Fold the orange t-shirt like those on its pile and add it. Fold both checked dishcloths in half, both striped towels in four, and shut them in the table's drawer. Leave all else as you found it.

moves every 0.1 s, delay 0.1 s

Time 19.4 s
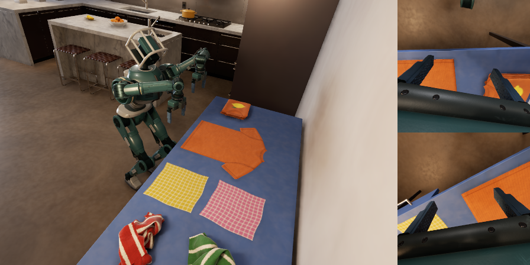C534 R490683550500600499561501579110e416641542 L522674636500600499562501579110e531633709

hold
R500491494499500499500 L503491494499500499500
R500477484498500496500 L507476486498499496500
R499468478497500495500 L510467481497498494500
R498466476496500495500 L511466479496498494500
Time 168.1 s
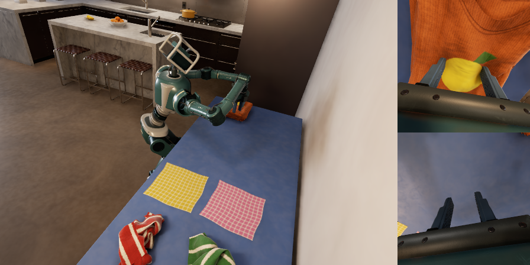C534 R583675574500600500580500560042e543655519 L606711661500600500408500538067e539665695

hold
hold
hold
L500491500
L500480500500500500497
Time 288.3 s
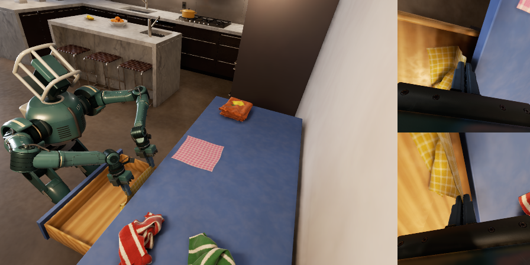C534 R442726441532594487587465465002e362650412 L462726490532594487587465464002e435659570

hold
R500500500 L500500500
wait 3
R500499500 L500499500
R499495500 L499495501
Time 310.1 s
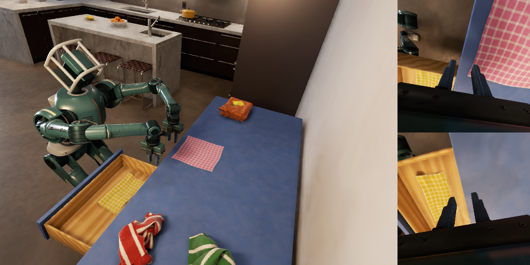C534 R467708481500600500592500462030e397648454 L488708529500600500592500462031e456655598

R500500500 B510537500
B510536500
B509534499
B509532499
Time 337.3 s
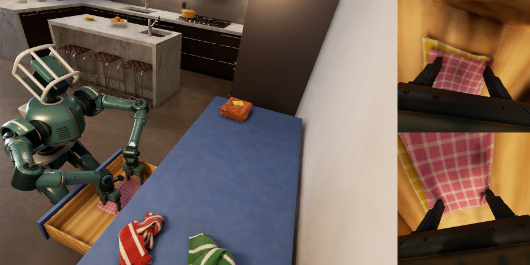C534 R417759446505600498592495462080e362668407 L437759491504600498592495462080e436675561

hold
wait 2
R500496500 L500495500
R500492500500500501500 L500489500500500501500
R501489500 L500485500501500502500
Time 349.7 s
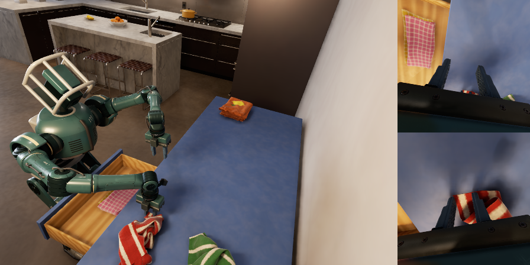C534 R472724413500600500592500462031e399660396 L475688469508600497592491462050e454644544

hold
hold
R499503500501500501495
hold
hold
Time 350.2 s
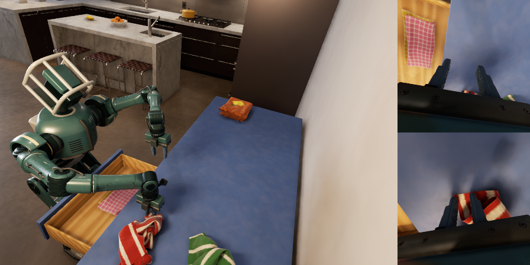C534 R472724413501600500592499462023e399661396 L475688469508600497592491462050e454644544

R499503500500500501496
hold
hold
R499503500500500500496
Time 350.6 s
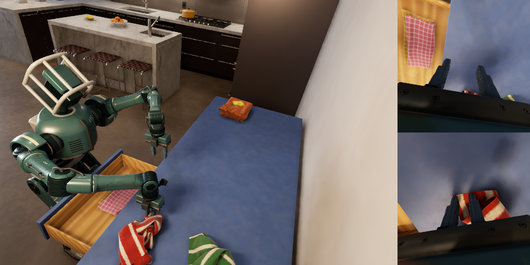C534 R472724413500600500592500462019e399661396 L475688469508600497592491462050e454644544

Re500499500
hold
hold
R499503500501500501496
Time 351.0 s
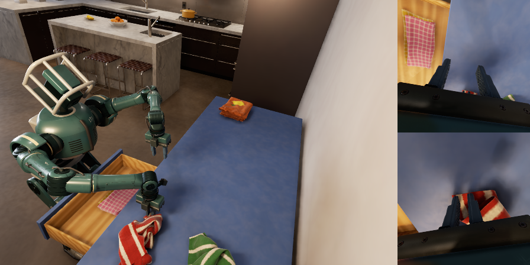C534 R472724413501600499592499462016e399660396 L475688470508600497592491462050e454644544

hold
hold
R499503500500500501497
R499503500500500501497
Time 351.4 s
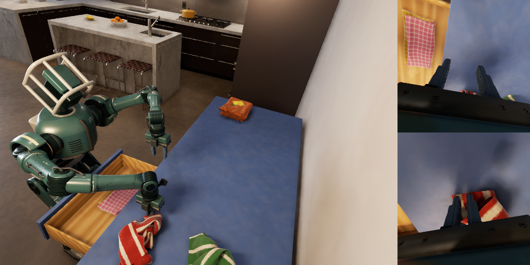C534 R472724413501600500592499462012e399660396 L475688469508600497592491462050e454644544

R499503500500500501497
hold
hold
R499503501500500501495
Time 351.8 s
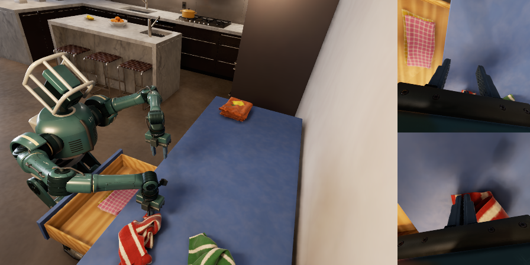C534 R472724413501600500592499462002e399660396 L475688469508600497592491462050e454644544

hold
R499503500
hold
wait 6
R499497502
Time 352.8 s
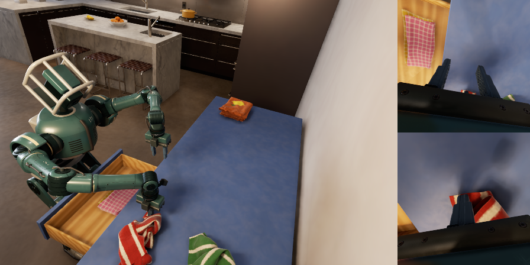C534 R472724413500600500592500462000e399660396 L475688469508600497592491462050e454644544

R499490504
R499481505
R498476506
R498475506
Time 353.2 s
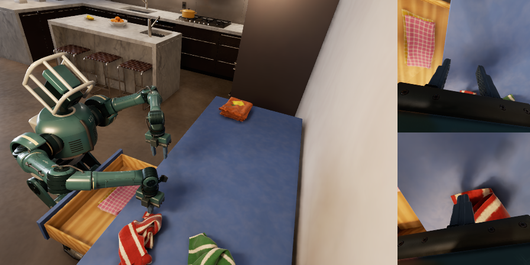C534 R472719415500600500592500462000e399658397 L475688469508600497592491462050e454644544

R499477507
R499480506
R499484504
R500491501
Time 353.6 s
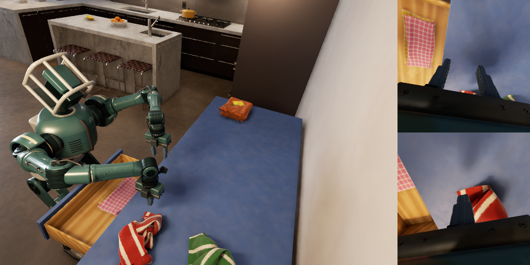C534 R471709418500600500592500462000e398653398 L475688469508600497592491462050e454644544

hold
hold
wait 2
R501502499 L500500500500503499500
R502503498 L499500501501507499500
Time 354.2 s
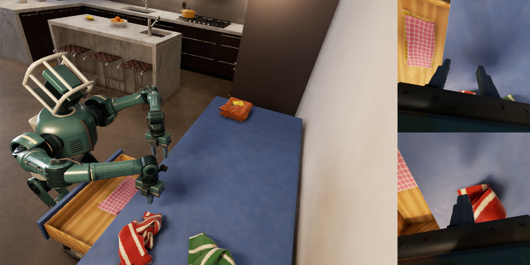C534 R471708418500600500592500462000e398653398 L475688469508600497592491462050e454644544

R504505496 L499500502501510498500
R505507495 L499500502501512497500
R506508494 L498500502502514497500
R505509494 L498500502502516497500
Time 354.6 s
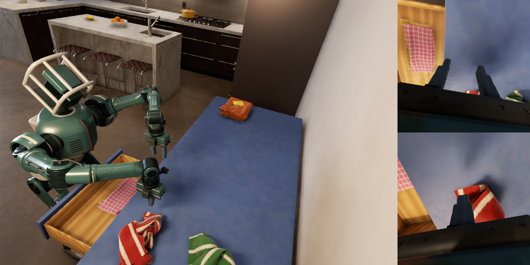C534 R473710416500600500592500462000e399654399 L474688470511599497586489450050e454644545

R504510495 L498500502502517497500
R504510496 L498500503501517497500
R503510497 L498500503501516496500
R501511498 L498500502502516496500
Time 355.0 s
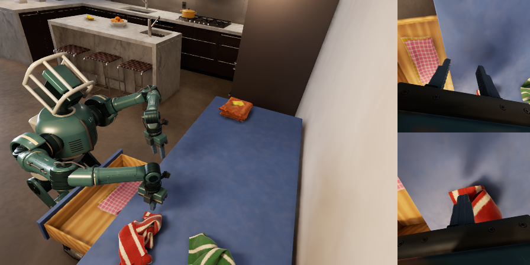C534 R475714414500600500592500462000e401657399 L473688471515599496570486430050e455644547

R501511499e499501500 L497500502502517497500
R500511498 L498500502502517497500
R501510499 L498500502502517496500
R500512499 L498500502502516496500
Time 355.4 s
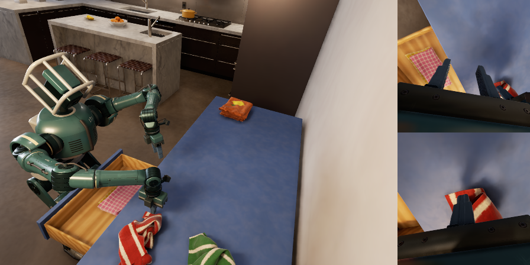C534 R475719413500600500592500462000e401658399 L473688472520598494549485414050e455644550

R500511499 L498500502501514497500
R500510499 L498500502501513498500
R500507500 L499500501501510498500
R500505500 L499500501501507498500
